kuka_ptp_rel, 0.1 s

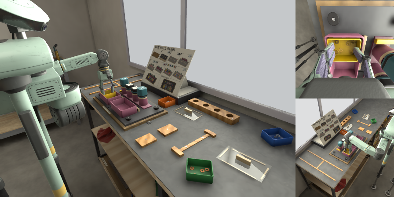R joints -104 103 78 108 74 98 84, 529 342 76, -1 0 -100, 100 -1 -1, 59. Torso joints 581. Base. Camera 163 -751 514, 48 77 -42, 83 -55 -7

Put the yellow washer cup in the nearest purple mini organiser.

PTP_REL {A1 -0.02, A2 -0.12, A3 0.16, A4 0.10, A5 0.16, A6 -0.13, A7 -0.03}
GRIP(59.8)
